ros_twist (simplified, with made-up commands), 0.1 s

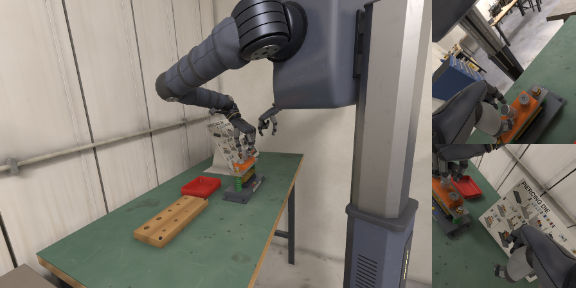R 431 -251 1014, -1 -4 -100, 76 65 -3, 25, tips 15 19 124, 15 75 125, 7 44 74, -10 41 66, -21 39 60. L 352 3 992, 0 0 -100, 100 10 0, 19, tips 15 -23 125, 16 -70 125, 6 -44 74, -10 -40 65, -21 -39 59. Base. Camera -240 598 1206, 78 -59 -21, -62 -78 -8

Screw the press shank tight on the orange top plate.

right_twist: {linear: {x: 0.000, y: 0.000, z: 0.000}, angular: {x: 0.00, y: 0.00, z: 0.00}}
right_gripper: {position: 0.025}
right_thumb: {thumb_x: 0.000, thumb_y: 0.000, thumb_z: 0.000}
right_index: {index_x: 0.000, index_y: 0.000, index_z: 0.000}
right_middle: {middle_x: 0.000, middle_y: 0.000, middle_z: 0.000}
right_ring: {ring_x: 0.000, ring_y: 0.000, ring_z: 0.000}
right_little: {little_x: 0.000, little_y: 0.000, little_z: 0.000}
left_twist: {linear: {x: 0.000, y: 0.000, z: 0.000}, angular: {x: -0.01, y: 0.02, z: 1.95}}
left_gripper: {position: 0.019}
left_thumb: {thumb_x: 0.000, thumb_y: 0.000, thumb_z: 0.000}
left_index: {index_x: 0.000, index_y: 0.000, index_z: 0.000}
left_middle: {middle_x: 0.000, middle_y: 0.000, middle_z: 0.000}
left_ring: {ring_x: 0.000, ring_y: 0.000, ring_z: 0.000}
left_little: {little_x: 0.000, little_y: 0.000, little_z: 0.000}
cmd_vel: {linear: {x: 0.000, y: 0.000}, angular: {z: 0.00}}
